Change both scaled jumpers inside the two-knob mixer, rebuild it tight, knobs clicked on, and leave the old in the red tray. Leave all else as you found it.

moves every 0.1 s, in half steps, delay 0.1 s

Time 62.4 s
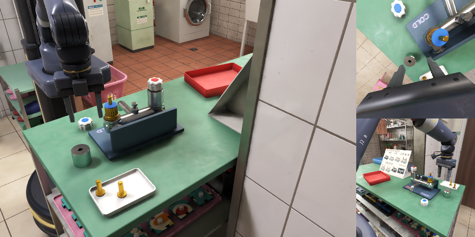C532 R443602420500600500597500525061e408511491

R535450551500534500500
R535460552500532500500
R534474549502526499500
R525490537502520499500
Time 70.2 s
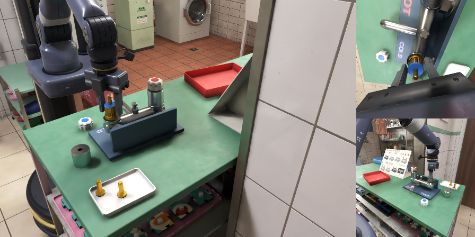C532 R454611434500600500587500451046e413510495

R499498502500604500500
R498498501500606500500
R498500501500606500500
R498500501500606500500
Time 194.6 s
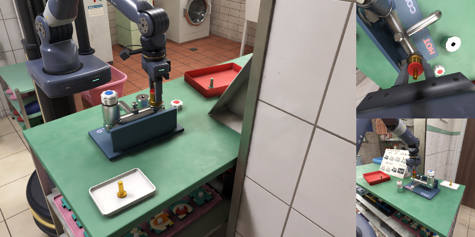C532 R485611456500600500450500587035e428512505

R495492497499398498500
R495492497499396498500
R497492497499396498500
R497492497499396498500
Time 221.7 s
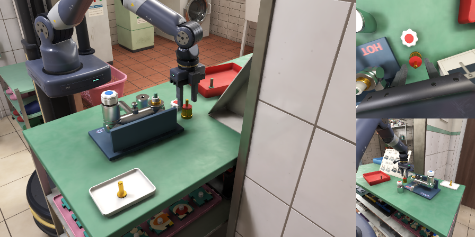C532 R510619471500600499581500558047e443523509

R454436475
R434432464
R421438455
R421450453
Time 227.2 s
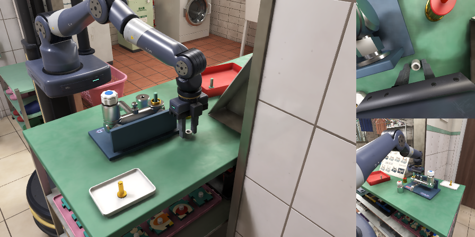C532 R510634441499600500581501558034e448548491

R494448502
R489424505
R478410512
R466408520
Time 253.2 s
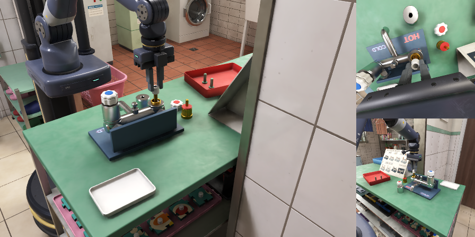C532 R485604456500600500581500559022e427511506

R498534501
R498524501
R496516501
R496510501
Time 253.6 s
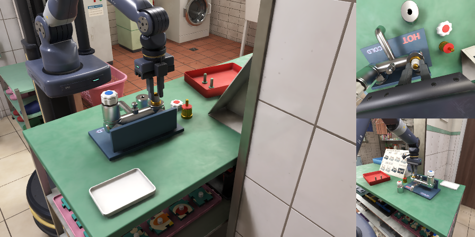C532 R485611456500600500581500559022e428512505

R498504501
hold
hold
R498502501500500500529
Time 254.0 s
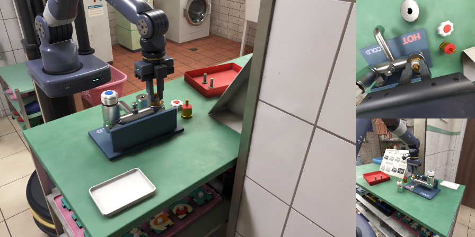C532 R485612456500600500581500559022e428513504

hold
hold
hold
hold
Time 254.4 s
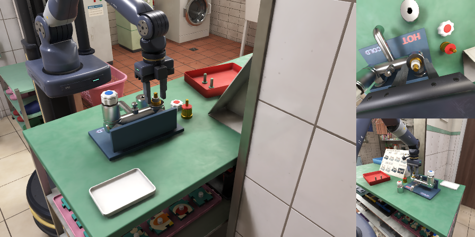C532 R485612456500600500581500559048e428513504

hold
R498486501
R498466501
R503452503
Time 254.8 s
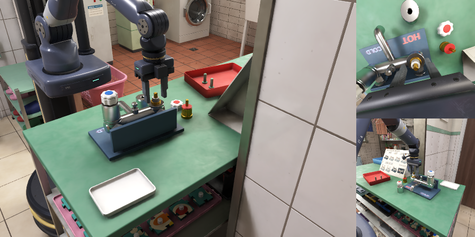C532 R485609456500600500581500559051e427512505

R508452508
R526466518
R553490533
R575514548
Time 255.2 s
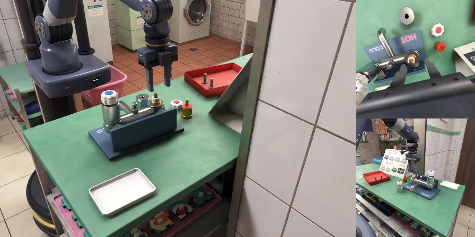C532 R489602459500600500581500558051e427511507

R583534554
R574544548
R558550538
R537544523
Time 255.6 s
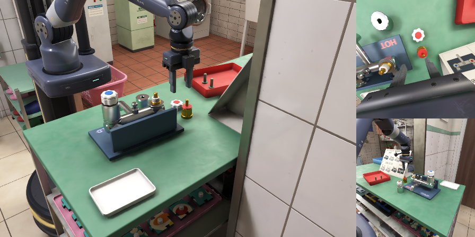C532 R507612470499600500581501558051e440520510

R518532512
R505516505
R499508502
hold
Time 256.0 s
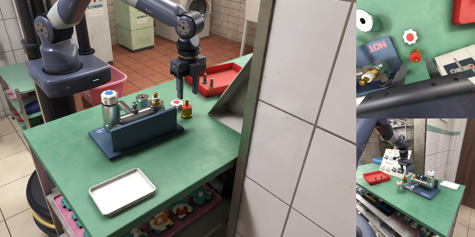C532 R510616471500600500581500559051e443523510

hold
hold
R497516503
R495538504
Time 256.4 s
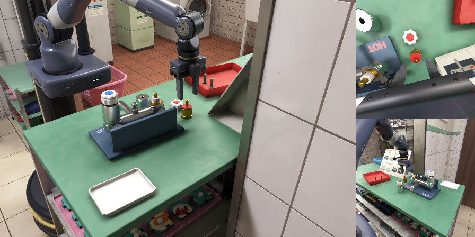C532 R510618472500600500581500559051e443523509

R497558503
R498564501
R496554501
R496536501
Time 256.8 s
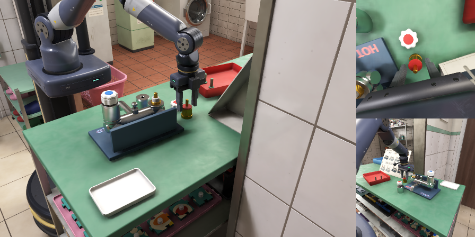C532 R510631472500600500581500559051e447529508

R498518499
R498506499
R498500501
hold
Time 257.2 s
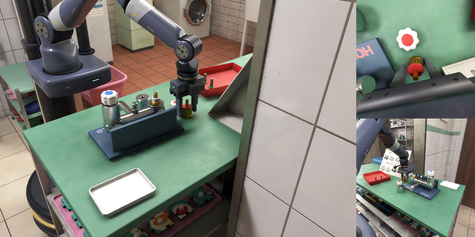C532 R510634472500600500581500559051e448530507

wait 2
R496498501500502500460
R496498501500502500460
R498498501499500498460
R498498499499498498460
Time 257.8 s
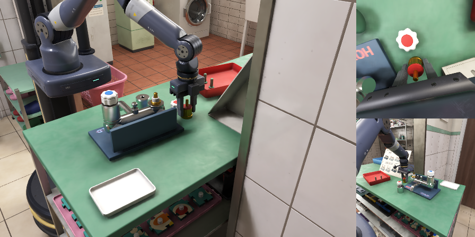C532 R510634472500600500582500558036e448530507

R498498499500500500500
hold
R498488501500498500500
R496468501500496500500
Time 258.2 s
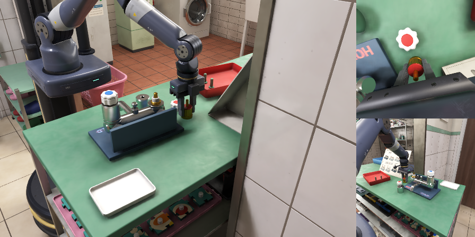C532 R510634472500600500581500558035e448530507

R489442497500488500500
R478420489499476498500
R468414482500466500500
R461420478500464500500
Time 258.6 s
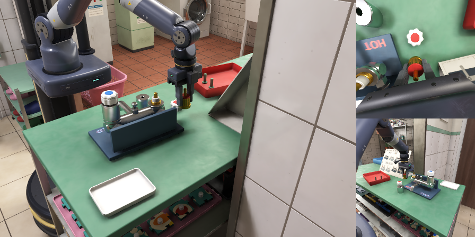C532 R507621470501600500573500568035e443524508

R457428472500464500500
R453432472500462500500
R448434471500462500500
R446436469500464500500
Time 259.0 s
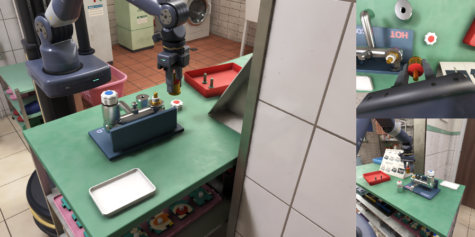C532 R498606464500600500551500586035e434515509

R445444467500466500500
R445458467500472500500
R456476475500478500500
R473496487500488500500
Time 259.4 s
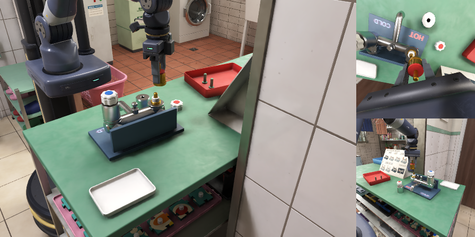C532 R487595457501600500529500596035e425509508

R488506493498494501500
R495506497
hold
R498500501500500500500
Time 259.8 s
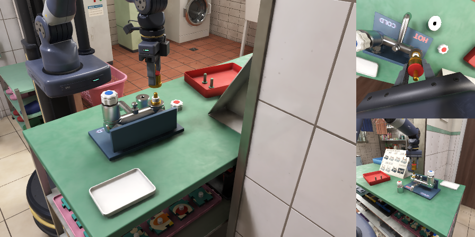C532 R484596456500600500525500597035e424508508

hold
hold
hold
R497514503
R495532504
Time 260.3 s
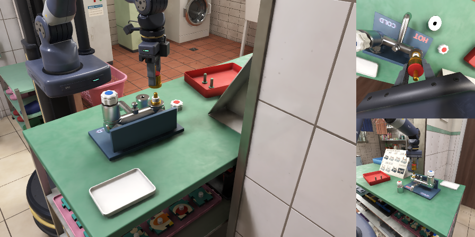C532 R484597456500600500525500597035e424508508

R497544503
R496548501
R498540501
R498526501
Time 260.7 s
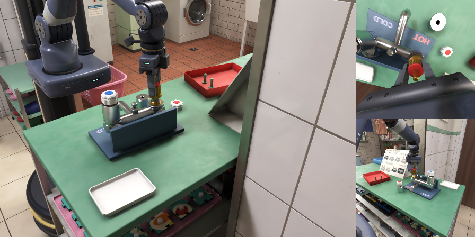C532 R484607456500600500525500597035e426510506

R498516501
R496508501
hold
hold
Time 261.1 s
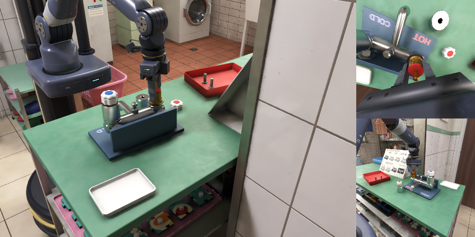C532 R484610456500600500525500597035e427512505

R496498501500542500500
R496498501500584500500
R496498499502600499500
R496498499502602501500
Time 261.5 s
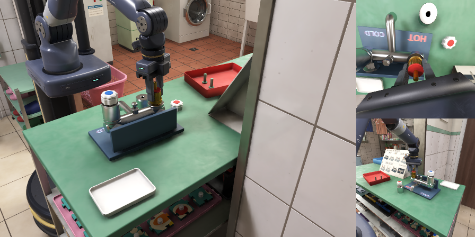C532 R485610456500600499560500580035e427512505

R496498499502602501500
R494498500502602499500
R494498500502600499500
R494498500502602499500
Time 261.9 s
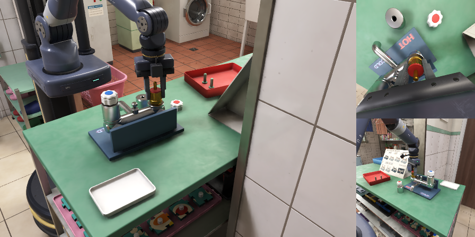C532 R485610456500600499599500516035e427512505

R494498500502602499500
R494498500502602499500
R493498498502602499500
R491498498502602499500
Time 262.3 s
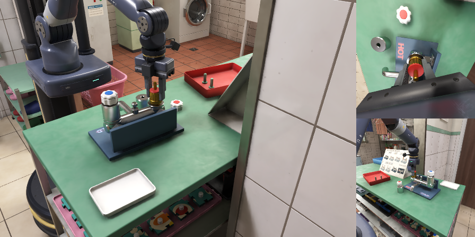C532 R485610456500600499583499444035e427512505

R492498500502602499500
R492498500502604499500
R492498500502604501500
R492498500502600501500
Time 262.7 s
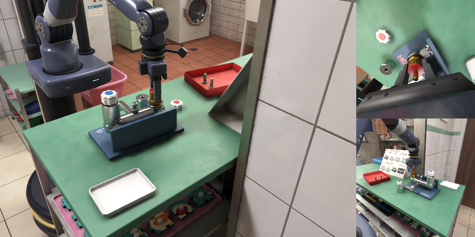C532 R485610456501600499521499402035e427512505

R492498500502600501500
R490498501502596501500
R490498501502560499500
hold
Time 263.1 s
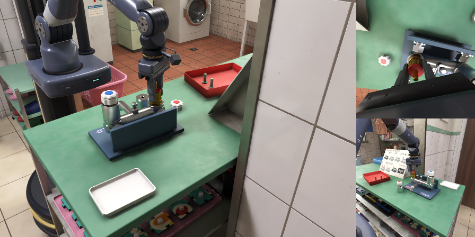C532 R485610456500600499451499413035e427512505

R490498503502504499500
hold
hold
R490498503502500499511
hold
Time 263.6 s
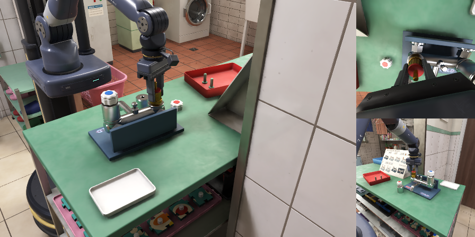C532 R485610456500600499449499414035e427512505

R496498501
R500500500
R500500500500492500500
R498496501500456500500
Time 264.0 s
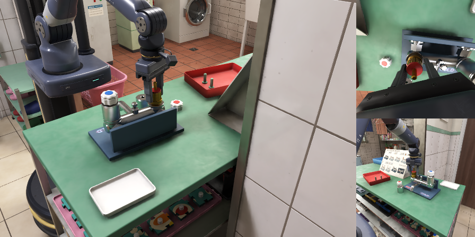C532 R484611456500600500449500414046e427512505

R498494501500416500500
R498496501500398500500
R498498501500396500500
R498498501499394498500
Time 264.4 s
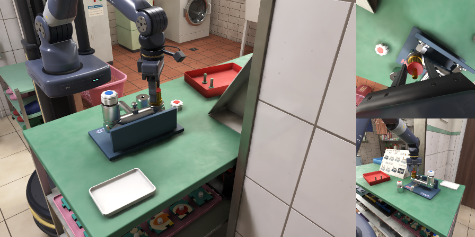C532 R484610456500600500498500400046e427512505

R498498501499394498500
R498498501500396500500
R498498501500394500500
R498498501499394498500
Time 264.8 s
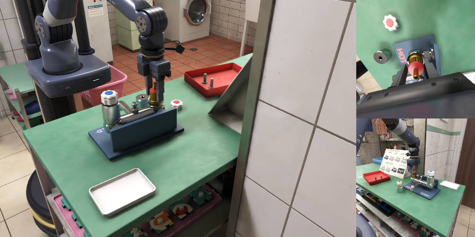C532 R484610456500600500570500429046e427512505

R496498501499394498500
R496498501500394500500
R498498501500396500500
R498500501499396498500
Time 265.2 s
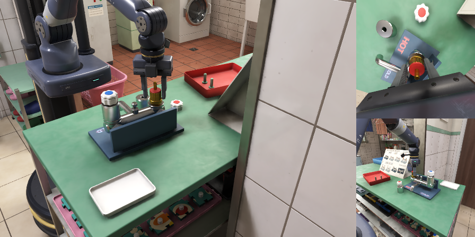C532 R484610456500600500600500500046e427512505

R498500501499396498500
R498498501498394499500
R498498501498396501500
R498498501500396500500
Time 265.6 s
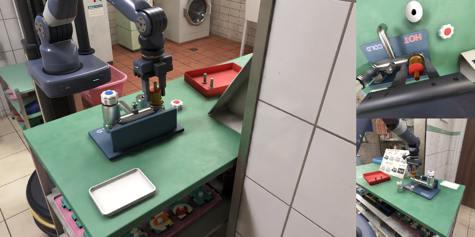C532 R484610456501600500570500571046e427512505

R498498501500396500500
R498498501499394498500
R498498501499394498500
R496498501500396500500
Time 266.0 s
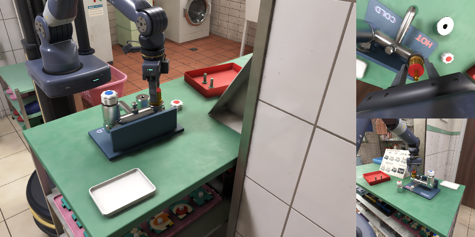C532 R484610456500600500489500599046e427512505

R496498501498396501500
R498498501498394499500
R498498501499394498500
R498498501500394500500
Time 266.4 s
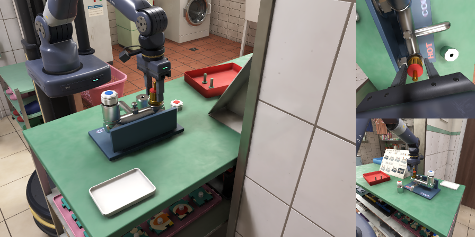C532 R484610456500600500422500562046e427512505

R498500501500394500500
R498500501499396498500
R498498501499396498500
R498496501498394499500
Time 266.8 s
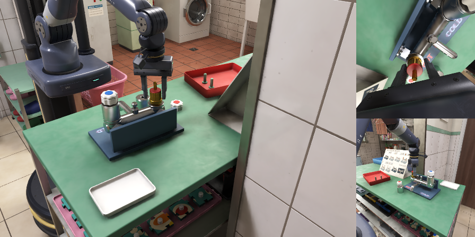C532 R484610456500600500400500498046e427512505

R498498501498402501500
R498498501500438500500
hold
hold
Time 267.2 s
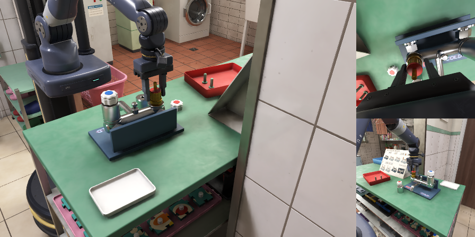C532 R484610456500600500422500437046e427512505

hold
R496500501500500500460
R496500501500500500460
R498498501500500500460
R496498499500500500463
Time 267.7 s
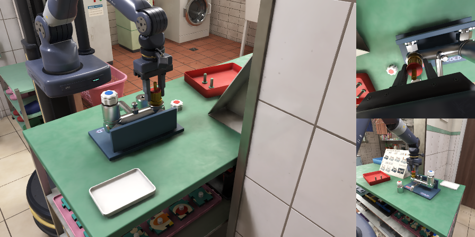C532 R484610456500600500423500436037e427512505

hold
hold
R496498499500524500500
R496498499500566500500
R496498499500596500500
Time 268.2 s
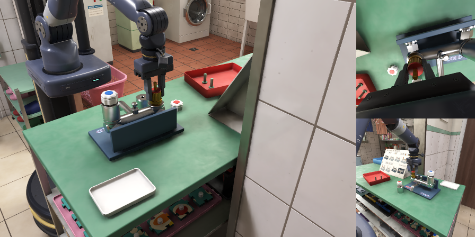C532 R484610457500600500419500441035e427512505

R495498497500604500500
R495498497500608500500
R493498498500608500500
R493498498500608500500
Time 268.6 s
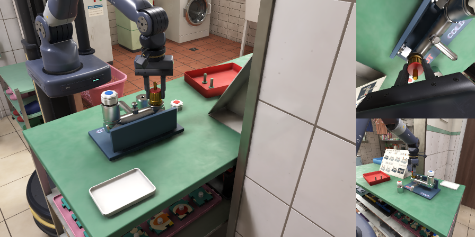C532 R485610457500600500401500511035e427512505

R493498498502606499500
R491498498502608499500
R491498498502608501500
R491498498502608501500
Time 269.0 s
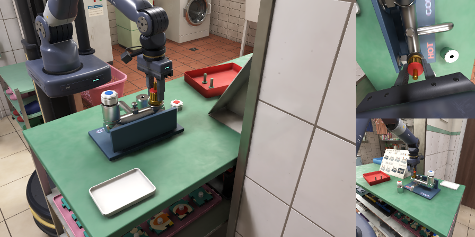C532 R485610456501600500446501584035e427512505

R489498499502606501500
R490498501502606501500
R490498501502608501500
R490498501502608501500
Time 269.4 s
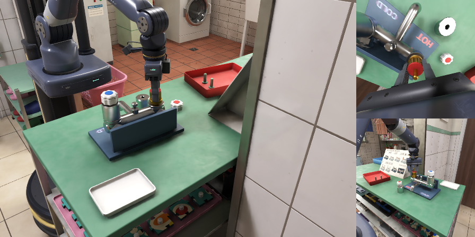C532 R485610456501600499512501599035e427512505

R490498503502608501500
R490498503504608501500
R490498503504606499500
R490498503502606499500
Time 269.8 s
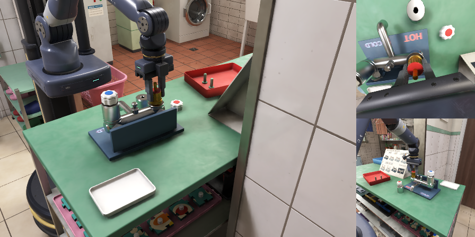C532 R485610456500600499579501561035e428512505

R491498505502608499500
R493498504502608499500
R493498504502608499500
R493498504502608499500
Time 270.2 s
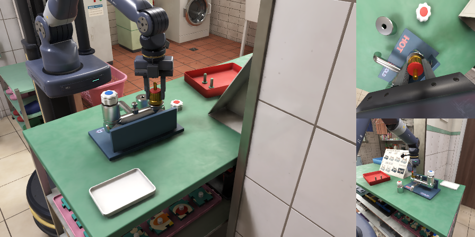C532 R485610456500600499599500487035e428512505

R495498504502608499500
R495498504502606499500
R495498504502608499500
R497498503502608499500
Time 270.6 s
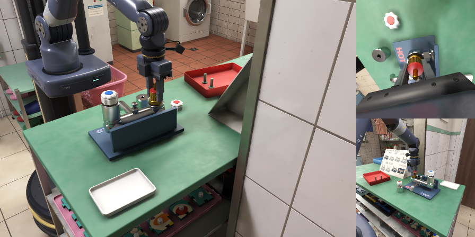C532 R484611456500600499560500420035e428512505

R497498503502606499500
R496498501501606498500
R496498501501608498500
R496498501502584499500
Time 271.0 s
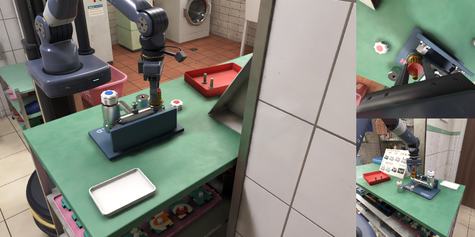C532 R484611456500600499485499401035e427512505

R496498501502540499500
hold
hold
R496498499502500499511
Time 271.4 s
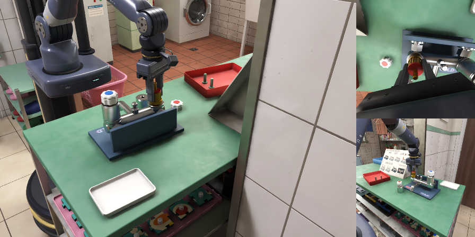C532 R484611456500600499449499414035e427512505

hold
hold
hold
R498498501500492500500
